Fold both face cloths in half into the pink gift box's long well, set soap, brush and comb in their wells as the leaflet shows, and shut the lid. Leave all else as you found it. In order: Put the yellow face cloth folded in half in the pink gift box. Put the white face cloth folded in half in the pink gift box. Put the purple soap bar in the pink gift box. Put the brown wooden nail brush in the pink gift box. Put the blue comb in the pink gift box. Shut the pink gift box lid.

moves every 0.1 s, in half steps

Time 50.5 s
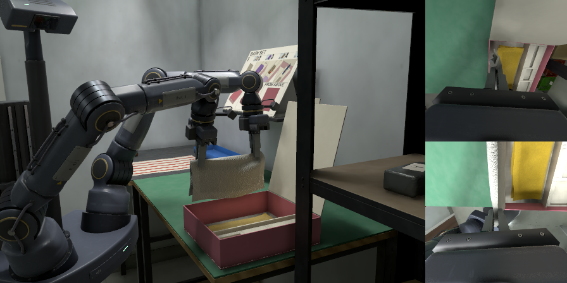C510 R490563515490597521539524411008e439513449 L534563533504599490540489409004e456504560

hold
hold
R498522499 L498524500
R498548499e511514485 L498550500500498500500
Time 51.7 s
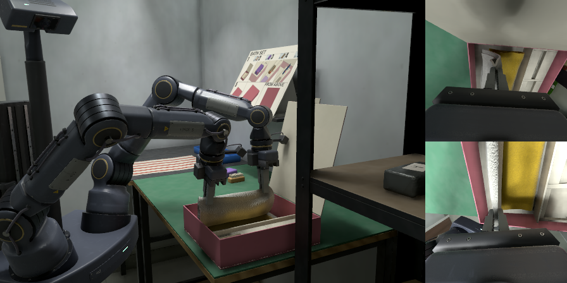C510 R496589502490597522540525412008e443519440 L540589521504599491541490409004e465510553

R521536450 L521536450
R519542450 L521540450
R516546455 L520544454
R515546458 L517546459
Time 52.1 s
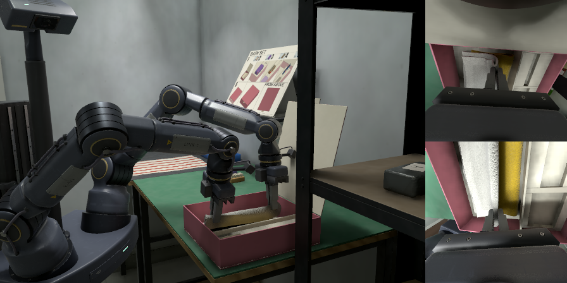C510 R501599491490597522540524412008e445523435 L545599510504599491541490409004e472517546

R514542464 L513542466
R510536473 L510536473
R505520486 L505520486
R499506496
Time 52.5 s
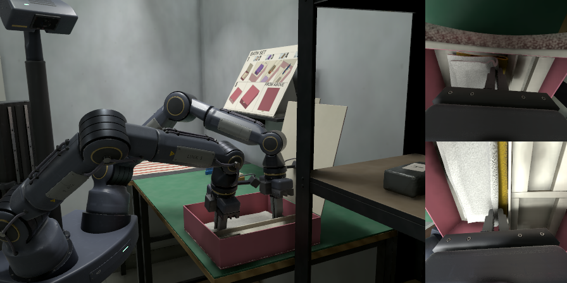C510 R503605487490597522540525412008e446527432 L547606506504599491541490409004e476522541

hold
L498498500
R498498500500500500525 L498498500500500500530
R494494510 L494496510
R490492517 L492492516
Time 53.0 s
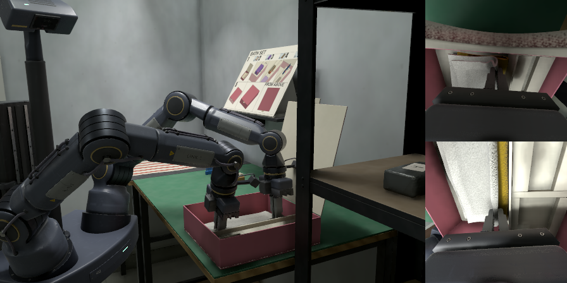C510 R503605487490597522540524412008e446526432 L546605506504599491541490409009e475521542

R491492514 L493492514
hold
hold
hold
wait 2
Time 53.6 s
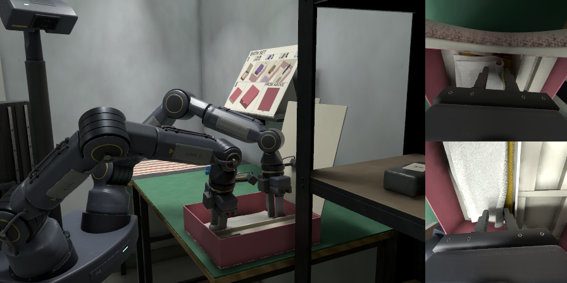C510 R502604489490597522540524412033e446526433 L546605508504599490541490409034e475520543

R499468502e495496497 L497464503
R495436503500502500500 L494430508500500500503
R485414497 L487410524501498498500
R472412486498506500503 L480416546501496498510
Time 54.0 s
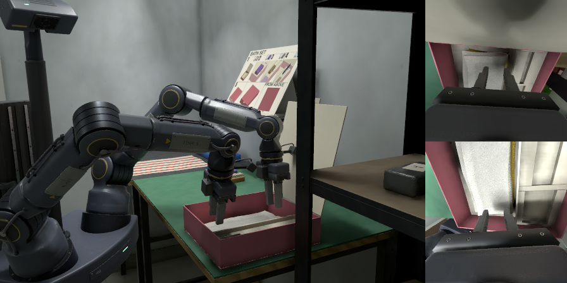C510 R501593489490597522539524411033e443522433 L544592510505599491541490409034e471516545

R455430465496512499500 L470444573503494497500
R436452445494516499504 L460474594505492497517
R427470433494518499500 L456494601507490496500
R424478430494518499500 L455500605507490496507
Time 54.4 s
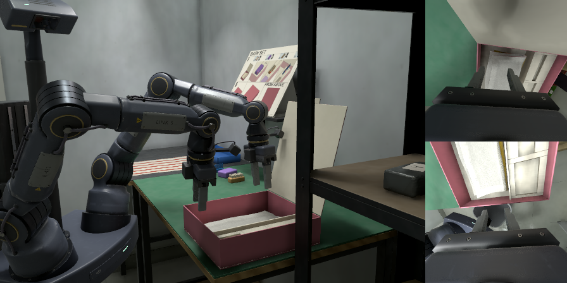C510 R489581479493598519530520407037e427511427 L537585529508600495546492412051e460506556

R424484432494520501500 L456502603505492497500
R422484430492520502503 L457502605505492497506
R424484432492518500500 L459502604507490496500
R424482432492518500500 L461502606507490494505
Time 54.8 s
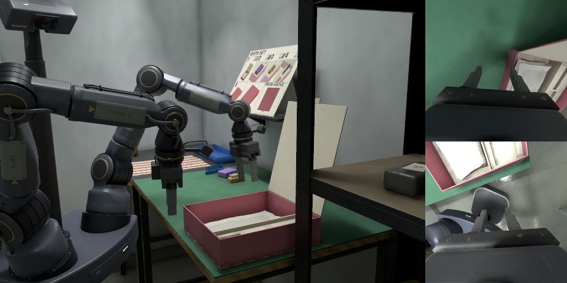C510 R472578463496599515516515402040e405503423 L528586552511599500552494415064e449501567

R424482430494520501500 L463502605507492494500
R422482430494520501504 L466502607507492496503
R424484432492518500500 L469502606505492497500
R426484431492518500500 L472502607505490497500
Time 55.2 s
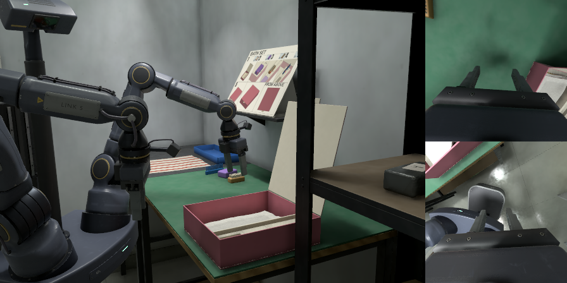C510 R456574448498599510501510401044e382498428 L521587575514599505557495418072e440498575

R424482432494520501500 L474502609507490496500
R422482430492520502503 L479502610507490496504
R424484432492518500500 L481500609507492494500
R424484430492518500500e437502562 L483500611507492494500
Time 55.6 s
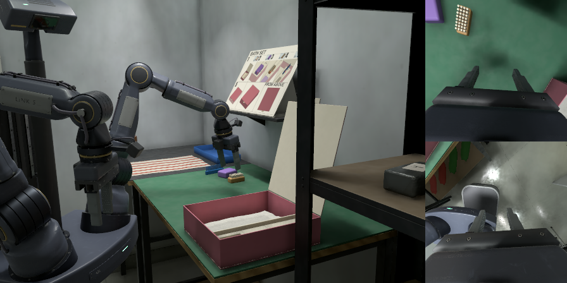C510 R439571433500600506486506401047e363496439 L516587599517598510562497422076e435498579

R424482430492520500500 L485502610505492497500
R427482433492520502500 L487502612505490497500
R441486448494514501500 L489502609507490494500
R458490461496510501503 L489500609507492494500
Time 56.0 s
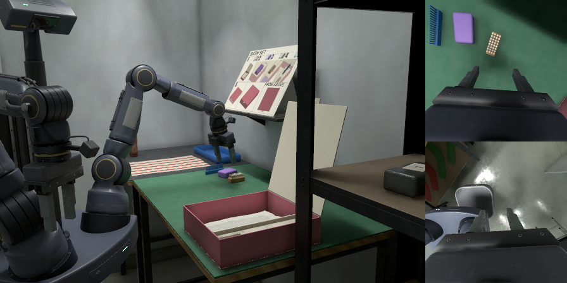C510 R424567419500600501473501404047e354498451 L513588624519597515568498426076e438500581

R477496479 L489500609507492496500
R492498492 L489504609507492496500
L494514596505492497500
L497526581505494497500
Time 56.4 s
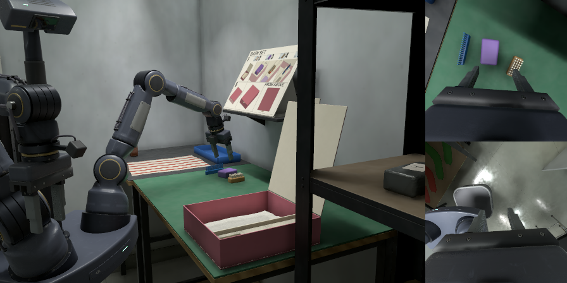C510 R421567417500600500471500404050e353498452 L511590647521596521572500430076e445505586

L502536553503496497500
L504538528
L504524509
L502506501
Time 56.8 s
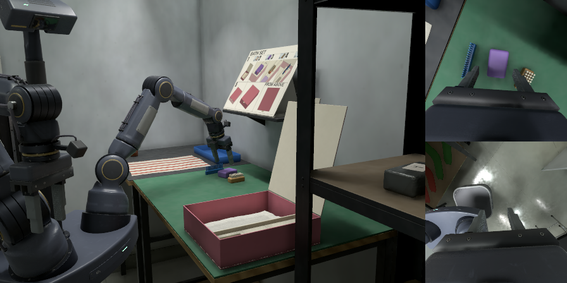C510 R422567417500600500471500404050e353498452 L512597655521595522573500432076e451509589

hold
hold
L498498499
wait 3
R498502499
hold
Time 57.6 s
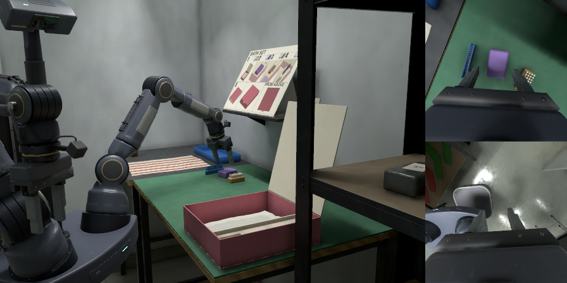C510 R422567417500600500471500404050e353498452 L512597655521595522573500432076e451509589

R500500498
hold
hold
R498500499
L500508500500502500500
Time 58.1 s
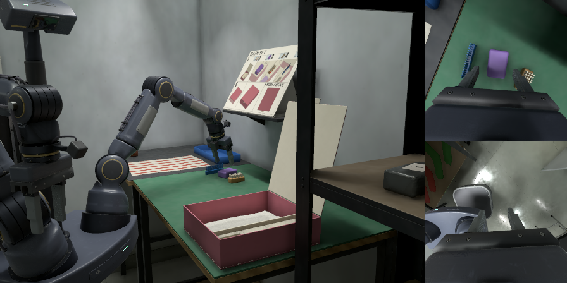C510 R422567417500600500471500404050e353498452 L512597655521595522573500432076e451509589

L504522501500506500500
L509534502500506500500
L509536504500504500500
L508534506500504500500
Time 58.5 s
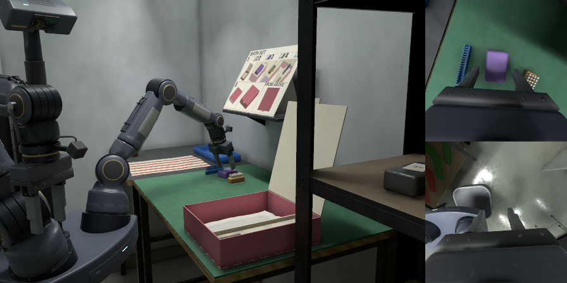C510 R422567416500600500471500404050e353498452 L514604655522595521571500429076e454512591

L506528507
L503520503500500500472
L500510502
L500504498
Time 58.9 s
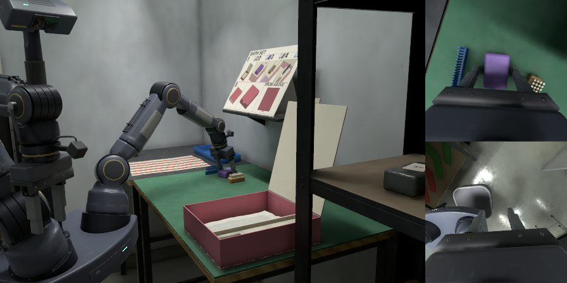C510 R422567416500600500471500404050e353498452 L515609657522595521570500429076e457515593

hold
hold
hold
L498486499
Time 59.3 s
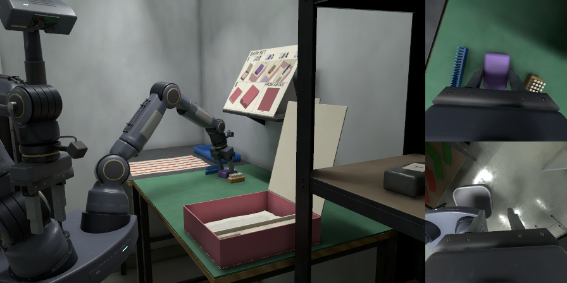C510 R422567416500600500471500404050e353498452 L515609656522595521570500429055e457515593

L495464497500502500493
L492448494502500500504
L488442491
L489458490500500500500
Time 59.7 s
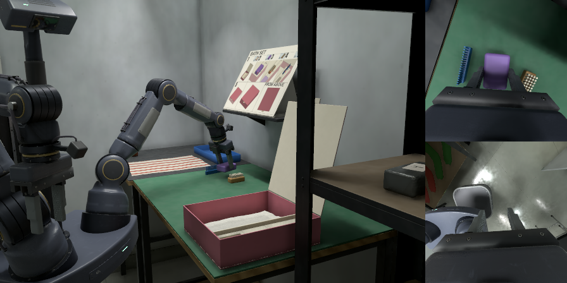C510 R422567416500600500471500404050e353498452 L514600655522595522570500428055e453511590

L493478496
hold
hold
hold
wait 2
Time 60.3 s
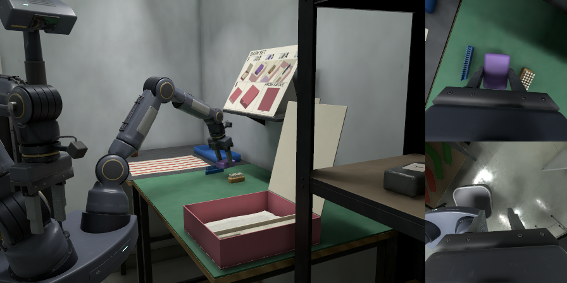C510 R422567416500600500471500404050e353498452 L513598655522595521570500428055e451510590

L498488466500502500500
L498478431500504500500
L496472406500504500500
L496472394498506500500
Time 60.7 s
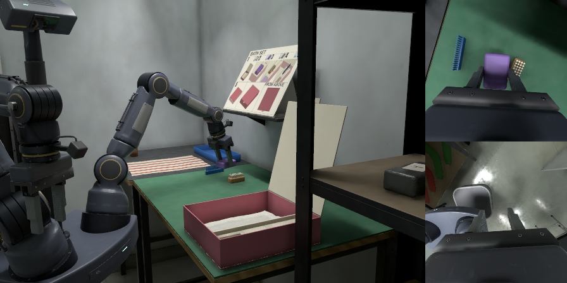C510 R422567416500600500471500404050e353498452 L513594642522595521568500427055e446504585

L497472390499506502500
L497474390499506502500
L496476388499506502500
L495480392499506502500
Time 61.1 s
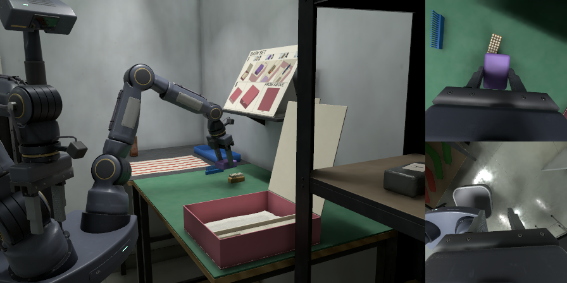C510 R422567416500600500471500404050e353498452 L513589618522596519565501424055e434499580

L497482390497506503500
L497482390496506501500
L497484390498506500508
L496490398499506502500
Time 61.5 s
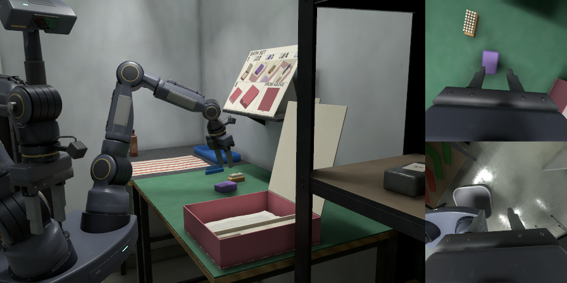C510 R422567416500600500471500404050e353498452 L512585594522596517561500421049e428497580

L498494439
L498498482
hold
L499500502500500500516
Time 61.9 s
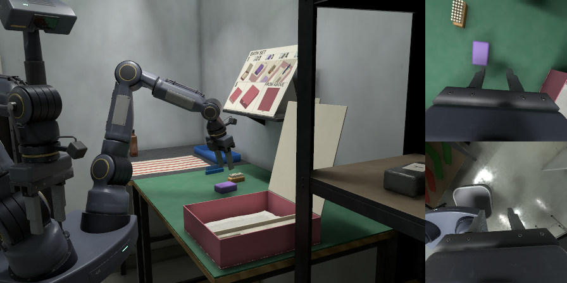C510 R422567416500600500471500404050e353498452 L512585586521596516560500420048e428497580

L487506515501502498500
L475516535503504495527
L473530543503504495500
L479544542501504496510
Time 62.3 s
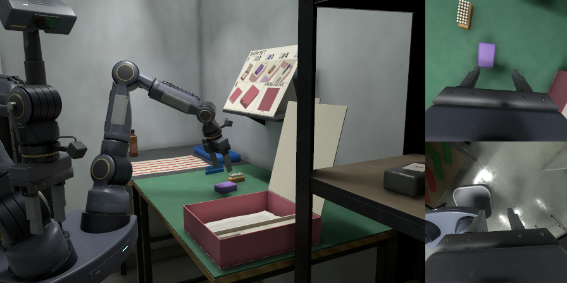C510 R422567416500600500471500404050e353498452 L508588592524595517558500419075e425497582

L490546529
L500540518
L504522507502500500500
L500508502
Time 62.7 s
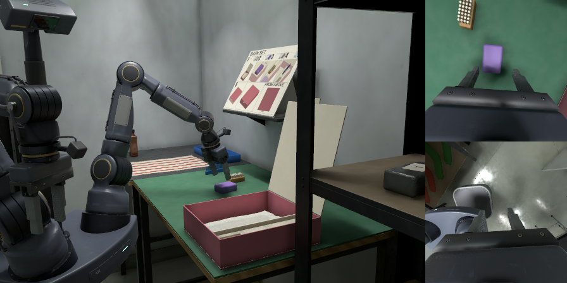C510 R422567416500600500471500404050e353498452 L508597597525595517557500418076e428497580

hold
hold
L499498515
L500498527
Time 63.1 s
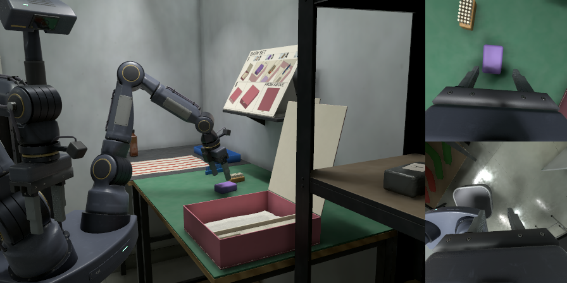C510 R422567416500600500471500404050e353498452 L508597598525595518557500418076e429497581

L501500520500498500500
hold
hold
hold
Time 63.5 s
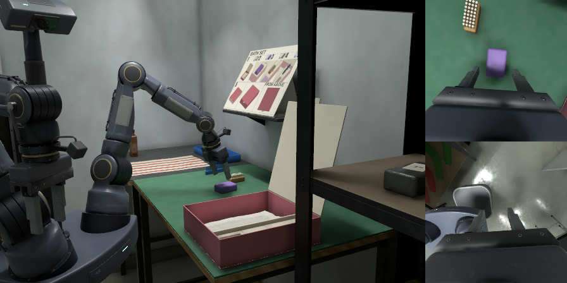C510 R422567416500600500471500404050e353498452 L508597600525595518558500418076e429497580

L503514505
L509530510
L511538512
L509536510500498498500
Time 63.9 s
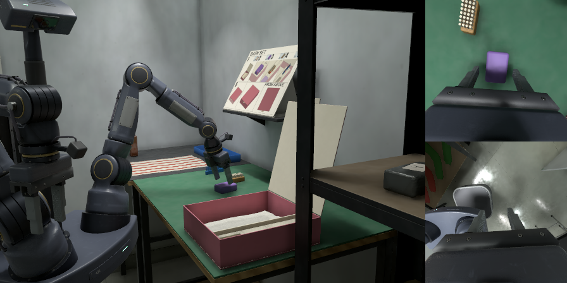C510 R422567416500600500471500404050e353498452 L510604602525595518558500419076e435498579

L506532509
L506526507500500500472
L505516503
L500506500
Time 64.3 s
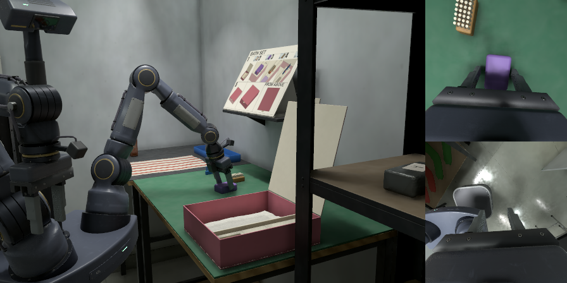C510 R422567416500600500471500404050e353498452 L512609604525595518558500419062e441500578

hold
hold
hold
L498496500500500500493
L496478499500500500504
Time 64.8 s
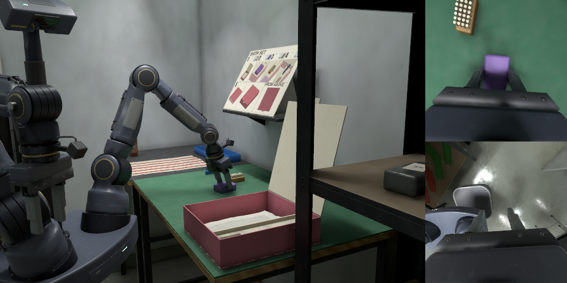C510 R422567416500600500471500404050e353498452 L511608604525595518558500419055e441500578

L495456495
L490446492
L488448493
L491466496
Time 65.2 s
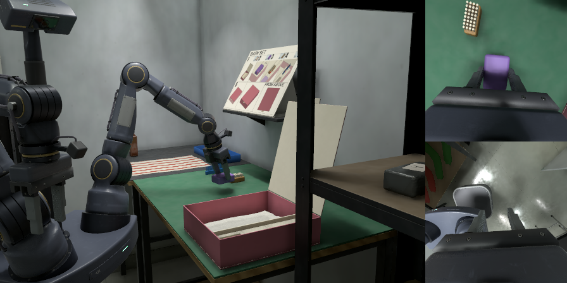C510 R422567416500600500471500404050e353498452 L509598602525595518558500419055e432498580

hold
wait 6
L500498500
hold
hold
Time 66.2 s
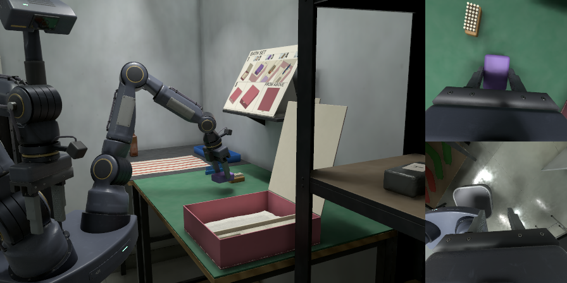C510 R422567416500600500471500404050e353498452 L510598602525595518558500419055e431498580

hold
L498490467500502500500
L498480433498504500500
L499474410
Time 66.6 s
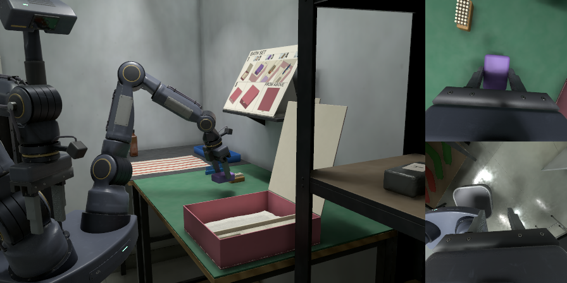C510 R422567416500600500471500404050e353498452 L510595593525595517557499418055e429497580

L498474398499504502500
L500472395499504502500
L500472395499506502500
L499472393499506502500
